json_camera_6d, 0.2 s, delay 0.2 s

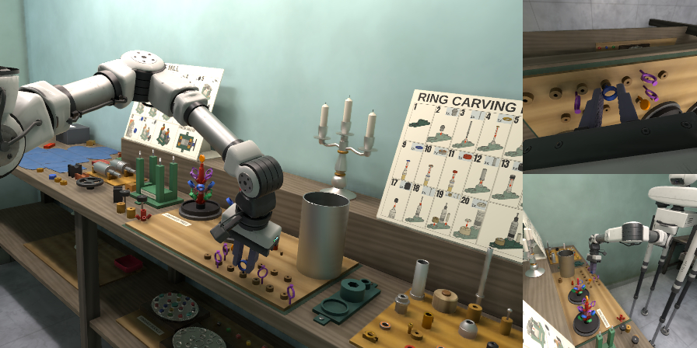R -36 184 899, -15 80 58, -84 -41 35, 22. Camera 461, 7 -96 -27
{"arm": {"position": [-0.036, 0.184, 0.899], "rotation": [-0.518, 0.432, -0.739, -0.841, -0.413, 0.349], "gripper": 0.022}}

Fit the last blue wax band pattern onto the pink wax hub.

{"arm": {"position": [-0.035, 0.169, 0.896], "rotation": [-0.518, 0.431, -0.739, -0.841, -0.412, 0.349], "gripper": 0.019}}
